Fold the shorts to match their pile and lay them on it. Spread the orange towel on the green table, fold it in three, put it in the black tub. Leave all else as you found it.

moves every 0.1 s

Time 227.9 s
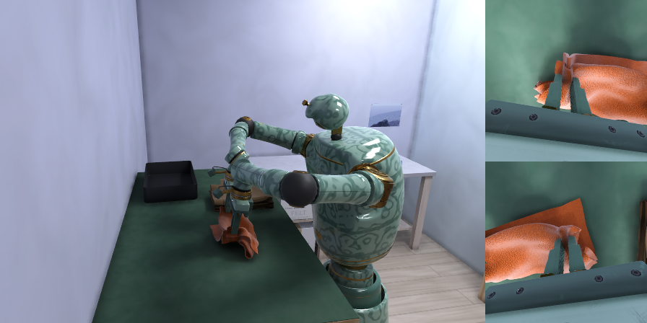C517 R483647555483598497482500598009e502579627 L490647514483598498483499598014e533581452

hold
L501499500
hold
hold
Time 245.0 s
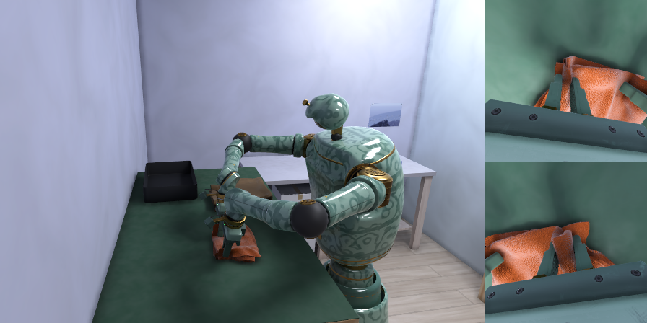C517 R476666541485597480484518597020e499596622 L483664507479596517483479596014e539597442

hold
R500503500500500500495
hold
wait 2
R501503499500500499495
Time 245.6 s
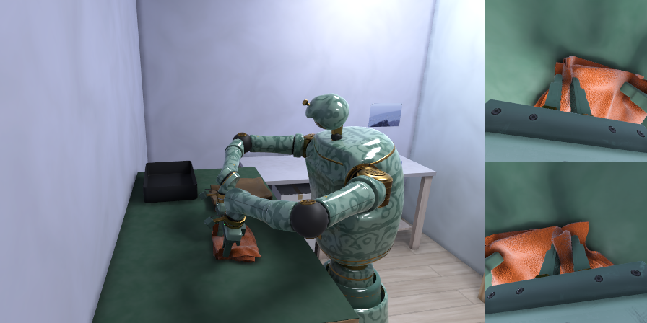C517 R476666541485597480483518597017e499596622 L483664507479596517483479596014e539597442

hold
hold
R500503500
R500503500500500500495
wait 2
R500501500 L501500500
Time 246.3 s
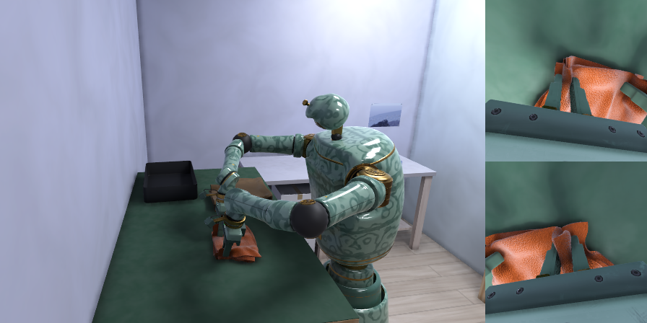C517 R476666541486597479483518597017e499596622 L483664507479596517483479596014e539597442

R500498500 L501497500
R499492499501500500500 L500492500499500500500
R498486499501500500505 L499486500498500500500
R498481499 L498481500
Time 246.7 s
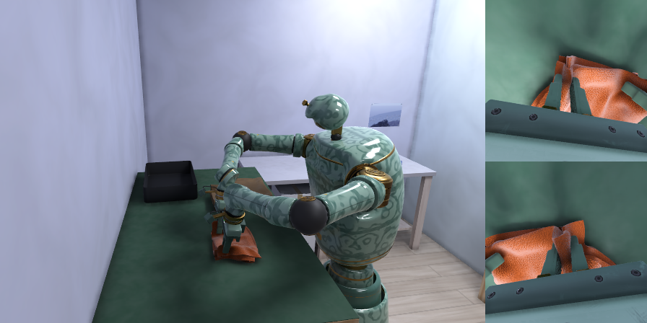C517 R476662541486597480483517597014e499594622 L483659507480597516483481597014e538595442

R499479500501500500505 L498479500499500499500
R498478500 L498479500498500499500
R498478500501500500500 L497479500
R498478500 L498479500498500500500
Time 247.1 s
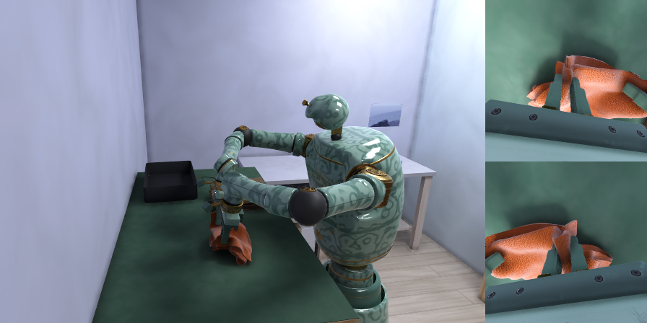C517 R475652541486597481483516597014e499588621 L481650507480597514483483597014e538589444

R498479499501500500500 L498479500
R498481499 L498481500499500500500
R498483500501500500500 L498484500499500499500
R499488500 L499489500
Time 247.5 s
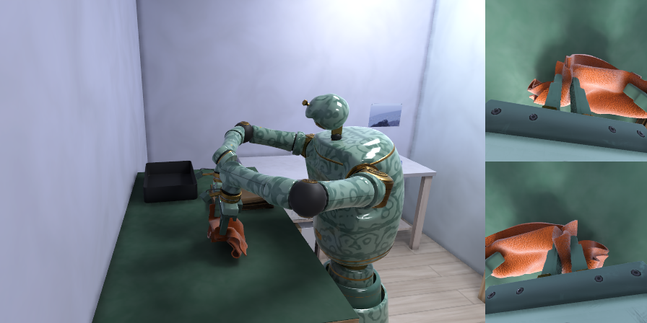C517 R474644541486597482483515597014e500583621 L480642507481597512483484597014e538584445

R500493500 L500493501499500500500
hold
hold
hold
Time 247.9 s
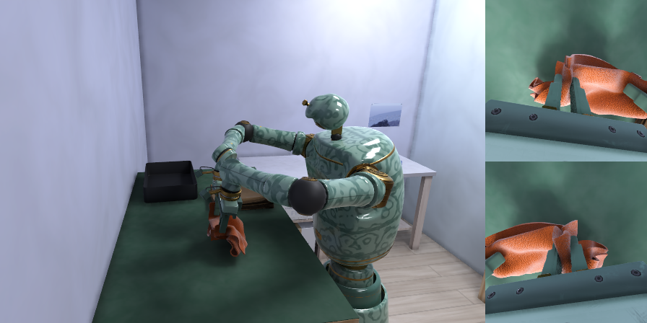C517 R473643541486597482483515597014e500582620 L480641507481597512483485597014e537583446

hold
hold
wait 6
R500498500 L500499500
R499496501500500501500 L499497500
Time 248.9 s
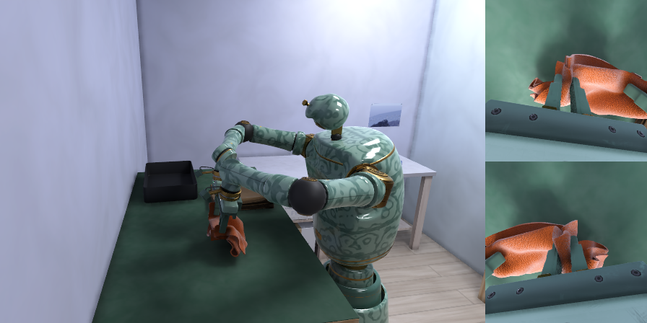C517 R473643540486597482483515597014e500582620 L480641507481597512483485597014e537583446

R498494501 L498494501
R495489502 L496489502500500501500
R492485504500500501500 L492484503
R490481505500501502500 L489481505499500502500
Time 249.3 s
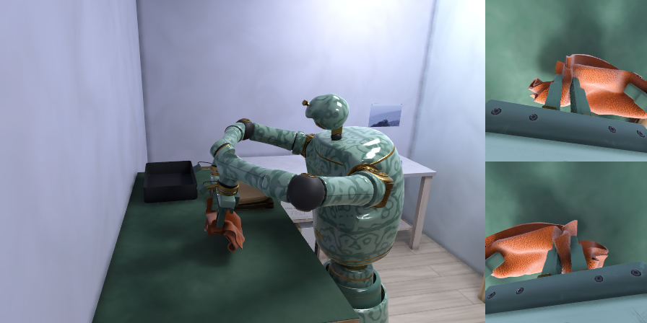C517 R470638542484597482483515597014e500580621 L477636508480597512483485597014e537581447

R488479505 L488480506499500502500
R487480505500500502500 L487480505500499502500
R486481505500500502500 L486480505500499502500
R485482506500500502500 L486482506500500502500
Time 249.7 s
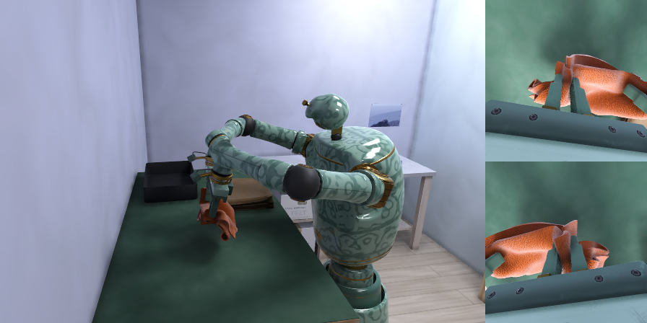C517 R464629544482597482483515597014e502576622 L471627510477597511482485597014e535577452

R485482506500500502500 L485483507499500502500
R485484506500500502500 L484484507499500503500
R484485506500500503500 L484485507500499503500
R483485507499500503500 L483485507500499503500
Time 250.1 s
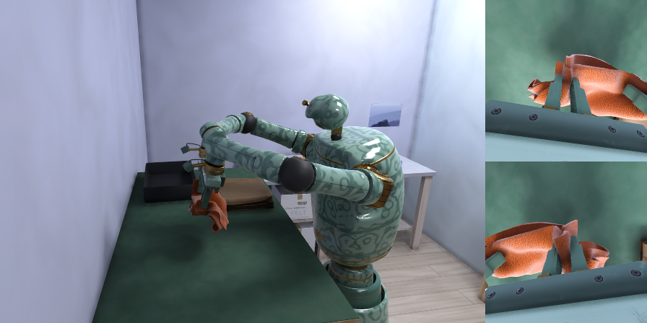C517 R457622547478596481482515597014e502573621 L464621513474596510482485597014e532574458

R482485507499501503500 L482486507
R481486508 L481487508500500502500
R480488507500500502500 L480487508500499503500
R480488507500500503500 L480488508499499504500
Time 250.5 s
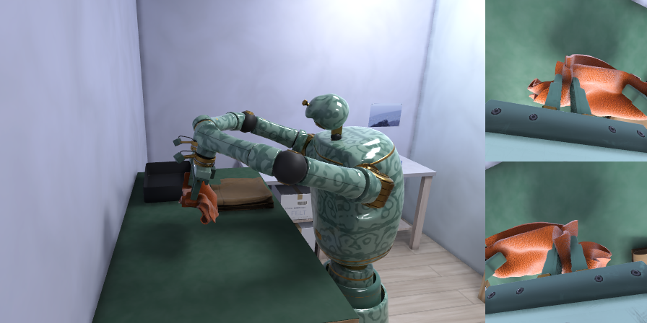C517 R448617550475595481483515597014e503571621 L455615516471595510482484597014e529571466

R480488508500500503500 L480489508
R481490508500500503500 L481490508500500502500
R483493507 L483492507500500503500
R489495504 L489495505
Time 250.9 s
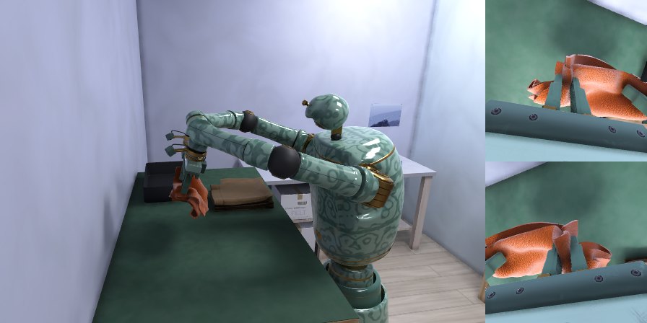C517 R440613553473594480482515597014e503571618 L447612520467594509482484597014e526571476

R494497502500500501500 L494497503
R497498501
L500499500
R501499500
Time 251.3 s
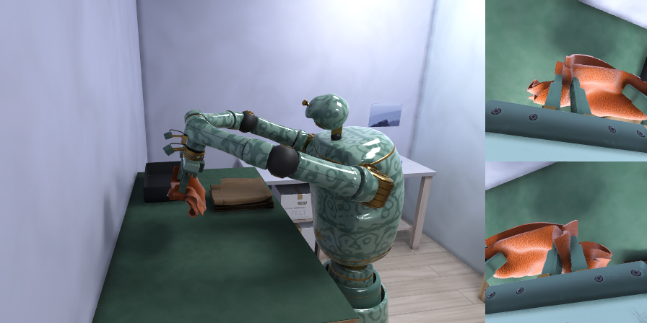C517 R439613553472594480482515597014e503571618 L446611520467594509482484597014e525571478

hold
hold
hold
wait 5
B500498500
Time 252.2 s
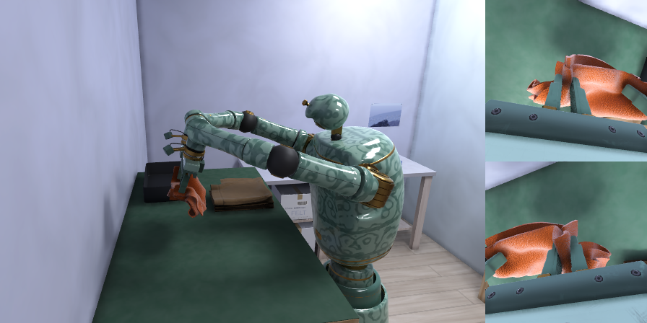C517 R439613553472594480482515597014e503571618 L446611520467594509482484597014e525571478

B500493500
B501484500
B501475501
B501466501
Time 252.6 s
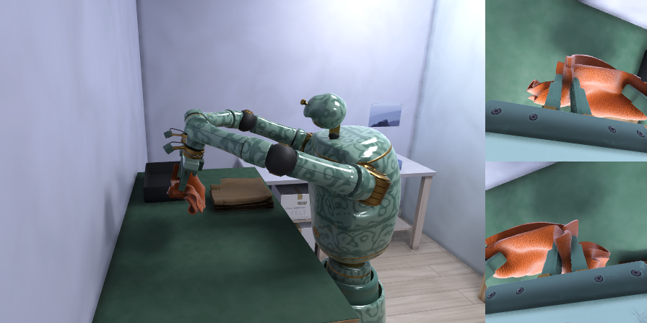C517 R437613559472594481482515597014e501571624 L444611526467594509482484597014e524571484

B501458501
B502452501
B502446501
B502441501
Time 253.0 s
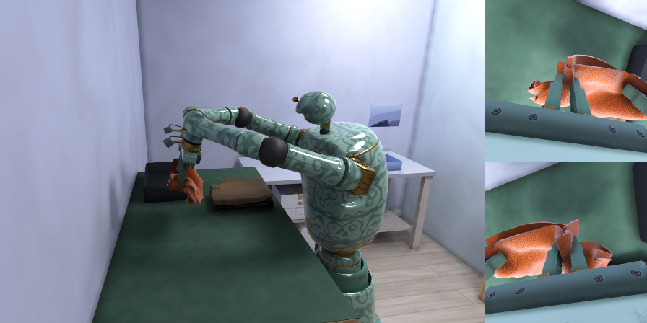C517 R433613579472594480482515597014e497571644 L440611546467594509482484597014e520571505

B502438502
B503436502
B503434501
B502435501
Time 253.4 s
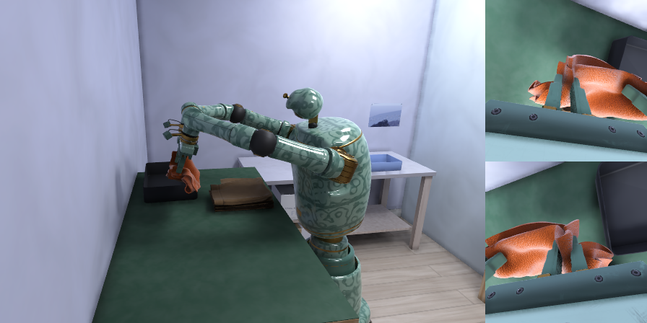C517 R427613606472594480481515597014e491571671 L434611573467594509482484597014e514571532

R501499501 B502436501
B502440501
B502443502
B502449501
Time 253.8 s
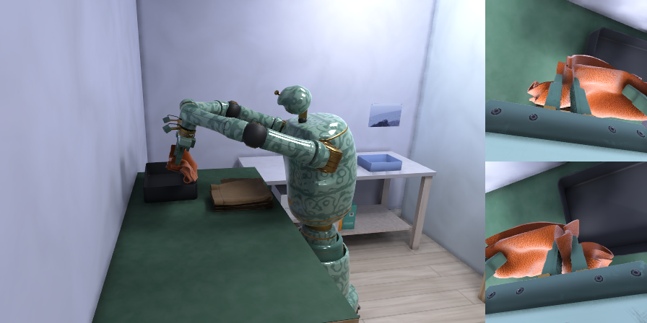C517 R421613632472594480481515597014e485571697 L429611599467594509481484597014e509571558

B502455501
B501462501
B501470501
L501499499 B501478500
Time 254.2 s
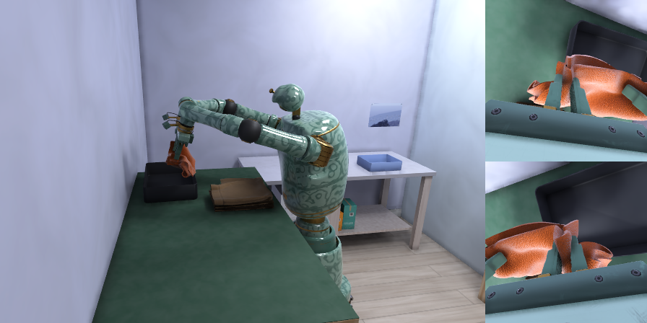C517 R417613649472594480480515597014e480571713 L425611615467594508481485597014e505571574

B500487500
hold
B500499500
hold
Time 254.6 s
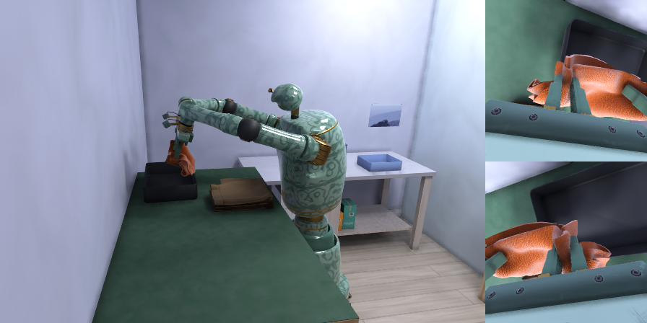C517 R417613651472594480480515597014e480571717 L424611618467594509481484597014e504571578

B500498500
B500496500
B500495500
B500495500
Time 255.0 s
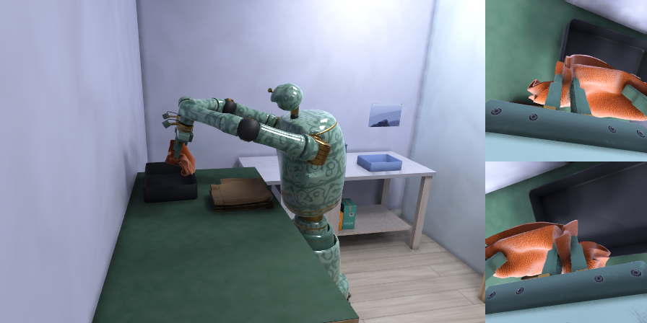C517 R416613653472594480480515597014e480571718 L424611620467594509481484597014e504571579

B501494500
B501494500
B500493500
B500492501
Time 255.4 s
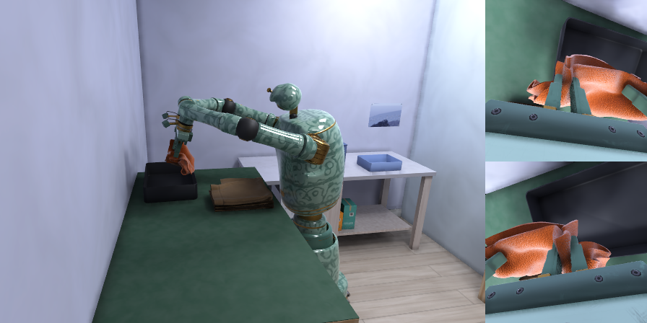C517 R416613656472594480481515597014e479571721 L423611622467594509481484597014e503571582

B500491501
B500491500
B500491500
B501490500
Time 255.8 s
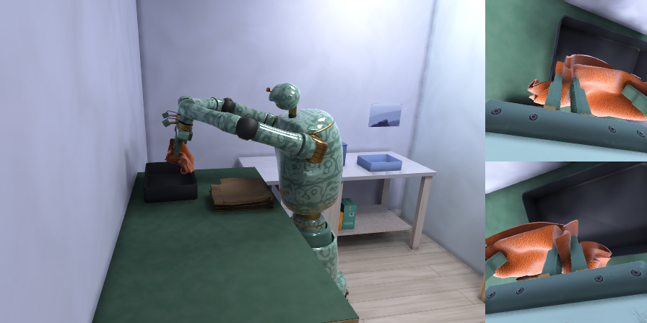C517 R415613659472594480480515597014e478571725 L422611626467594509481484597014e503571586

B501489500
B500489500
B500490500
B500490500
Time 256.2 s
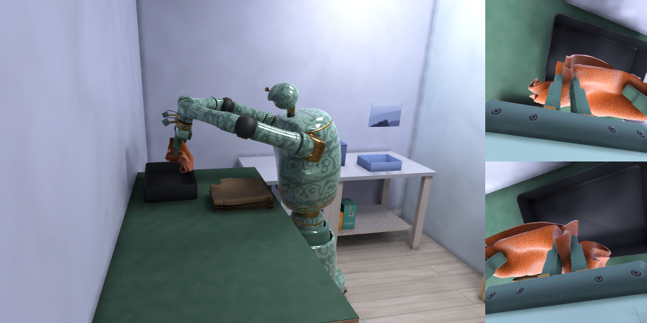C517 R414613664472594480480515597014e477571729 L421611631467594509481484597014e502571590

B501489501
B501489501
B500490500
B500490500
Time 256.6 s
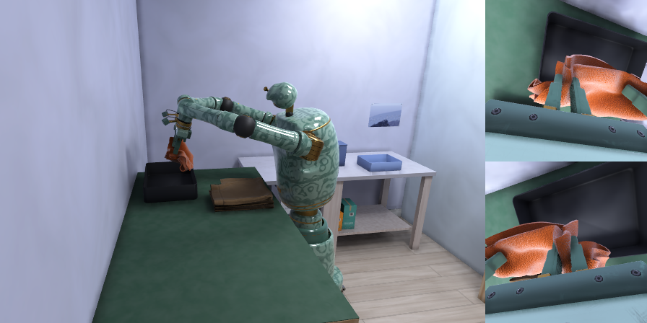C517 R413613668472594480480515597014e476571733 L420611635467594509481484597014e501571595

B500490500
B500491500
B501492500
B501492500
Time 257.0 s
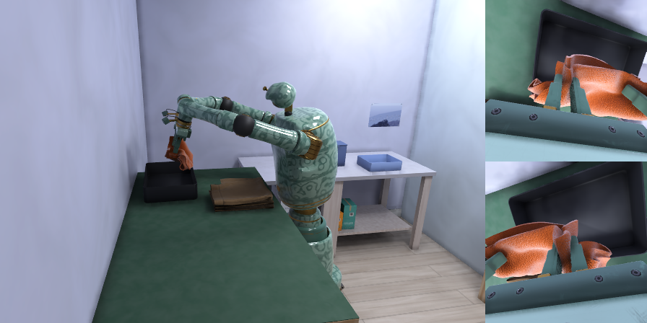C517 R412613672472594480480515597014e475571737 L419611639467594509481484597014e500571598

B500492500
B500493500
B500494500
B500495501
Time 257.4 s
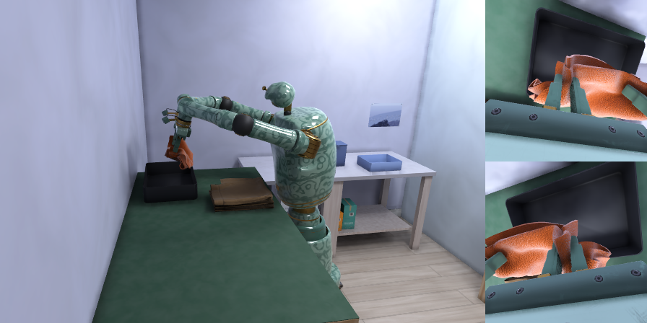C517 R411613675472594480480515597014e474571740 L419611642467594509481484597014e499571602

B500495501
B500496500
B500497500
hold
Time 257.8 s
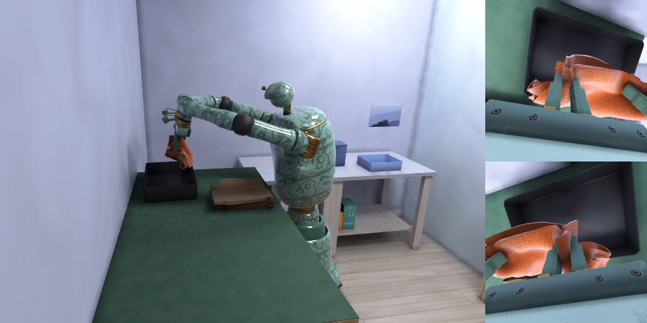C517 R411613677472594480480515597014e474571742 L418611643467594509481484597014e499571603

hold
hold
hold
hold
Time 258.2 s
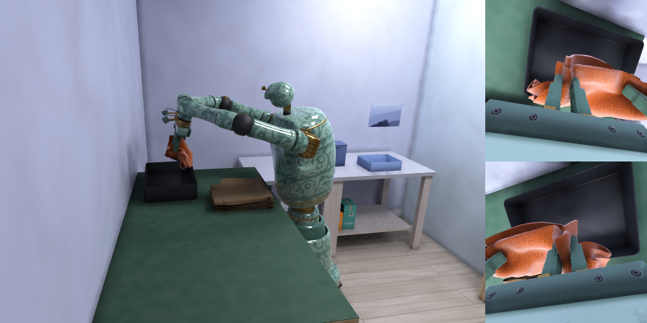C517 R411613677472594480480515597014e474571742 L418611643467594509481484597014e499571603

hold
hold
hold
hold
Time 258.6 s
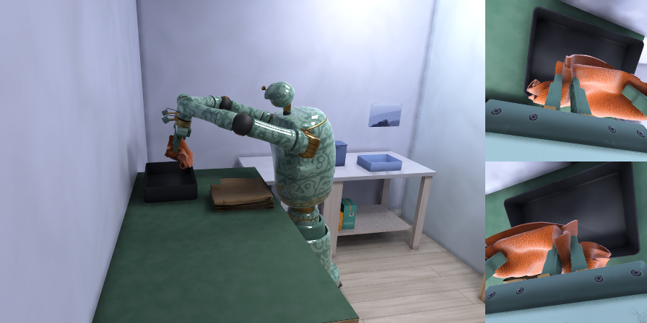C517 R411613677472594480480515597014e474571742 L418611643467594509481484597014e499571603

hold
hold
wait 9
R499501501 L499501501
R497503502500500501500 L497503503500500501500
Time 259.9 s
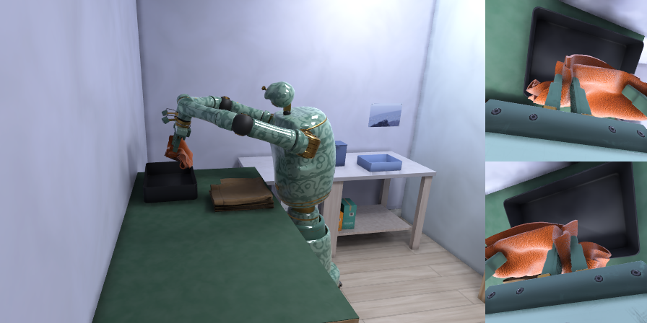C517 R410613677472594480480515597014e474571742 L418612644467594509481484597014e499571604

R493506505500500502500 L493506505500499502500
R490508507499500502500 L490508506499499502500
R488511507499500502500 L489511507499499503500
R488514507499500503500 L489514508499499504500
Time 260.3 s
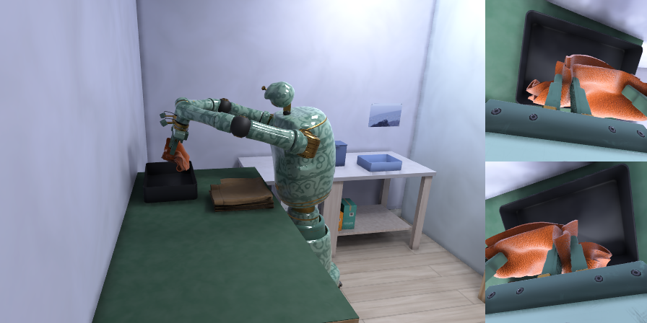C517 R405618680469593479480515597014e473574743 L413617646463593507480485597014e497574607

R491515506499500504500 L491515506500499504500
R494516505499500503500 L493515505500499503500
R496516503 L496516503
R498518502500500501500 L498518502499500502500
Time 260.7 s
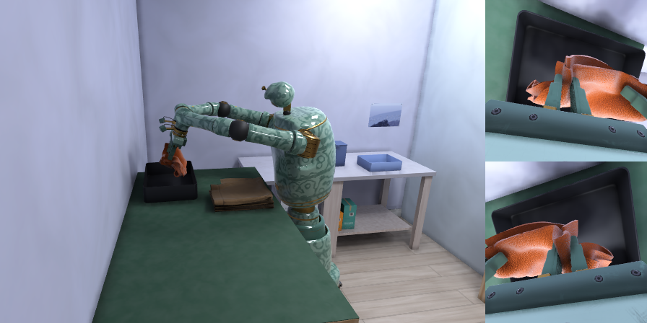C517 R403626681466591478479516597014e472578746 L410624648460591506479484597014e495579609

R499519502500501502500 L499519502
R500519502 L499519501
R500519501500500501500 L499520501500499501500
R499520501 L500520501
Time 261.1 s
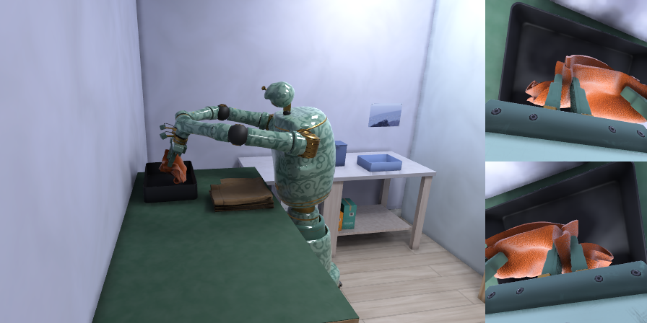C517 R402635682464591478480515597014e471583748 L410633649458591506479485597014e494583608

R499520501499500501500 L500520501500500501500
R499519502499500502500 L499519502
R497518501 L497519501500500501500
R495518500 L495518500500500502500
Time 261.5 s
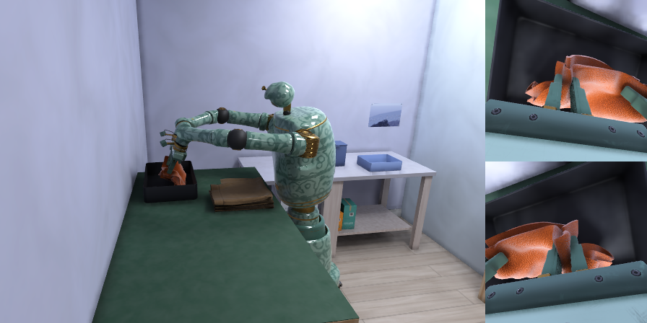C517 R400644683463590477479516597014e470588749 L408642649457590506480484597014e494588608

R493518498500500501500 L493518499
R492518498 L491517499
R490516498 L490517499499499501500
R490517498500500501500 L491517498
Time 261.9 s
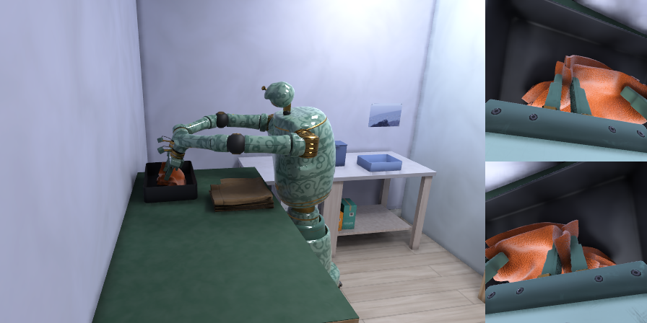C517 R396652682462590477479516597014e469593745 L404650649456590505479485597014e493594613

R491517498 L491517498500500501500
R492517499500500501500 L492517499
R493515498 L493515499500500501500
R494512499500501501500 L494512499
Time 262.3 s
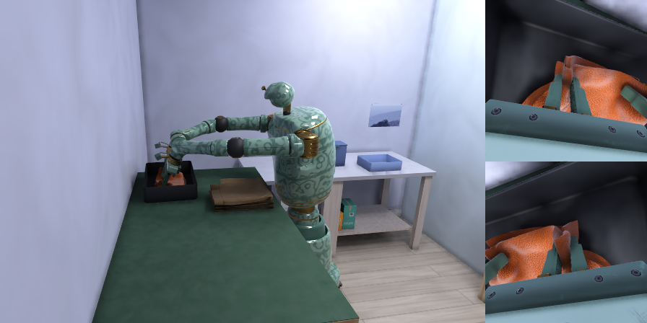C517 R393659681462590477479515597014e469599740 L401658648456589505479484597014e492600619

R497509499 L496508499500500501500
R498505500500500501500 L498505500
L499502500
hold
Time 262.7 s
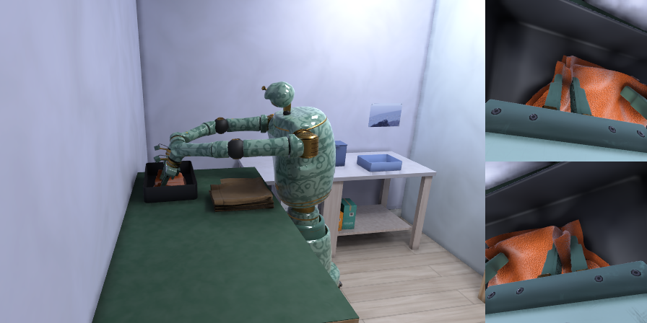C517 R392661681461589478480515597014e469601739 L399660648455589505480484597014e493603622

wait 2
R501500500
R501501500 L501500500
R500502500 L501501500
L500502500
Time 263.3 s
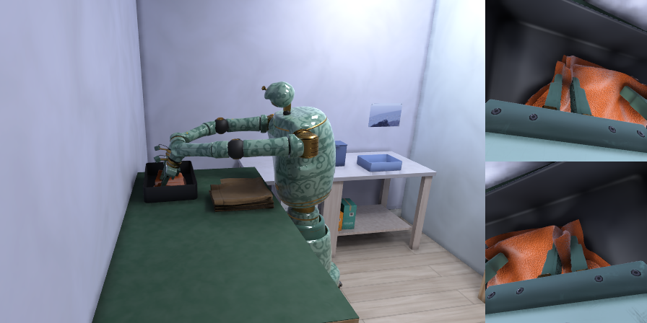C517 R392662681461589478480515597014e469601738 L400660647455589505480484597014e493603622

R501501500 L500502501500500500505
R501501500
hold
R500501500 L500501499
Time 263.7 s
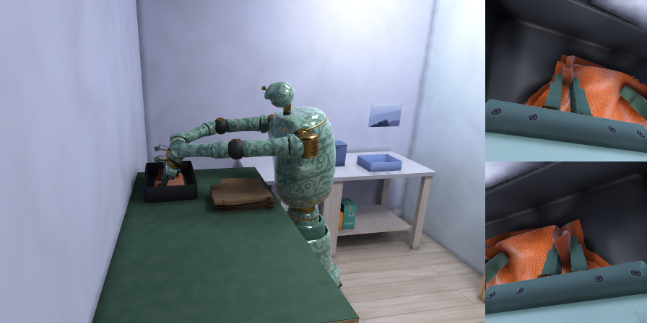C517 R392662681461589478480515597014e469601739 L400661648455589505480484597014e493603623

hold
hold
R501501499 L501501500
hold
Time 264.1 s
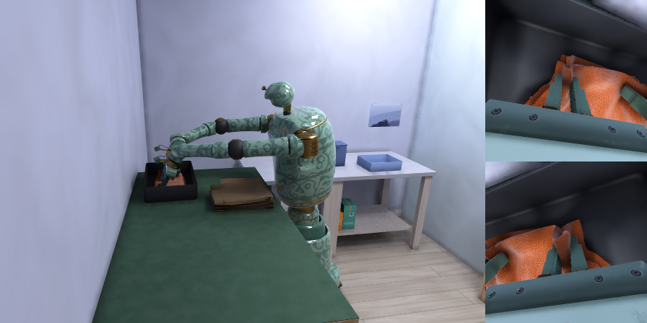C517 R392663681460589478480515597014e469601738 L400661648455589505480484597014e493603623

hold
hold
R500500501500500500510 L500500499500500500510
R500500503500500500508 L500500498500500500505
R499499504500500500506 L501500497500499500508
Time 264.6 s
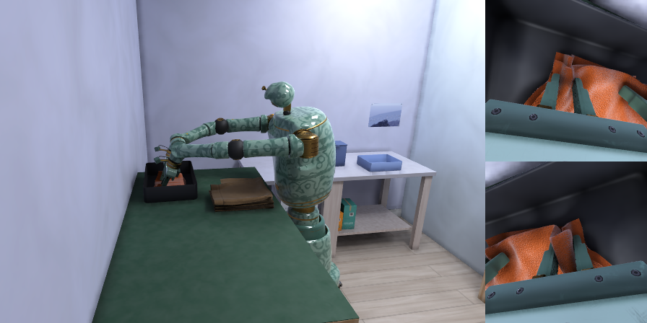C517 R392663681461589478480515597022e469602739 L400661647455589505480484597019e493603622

R499498505 L501499497
R500498505500500500515 L501498497500500500505
R500499505 L501498497
R499498505500500500512 L501499497500500500505
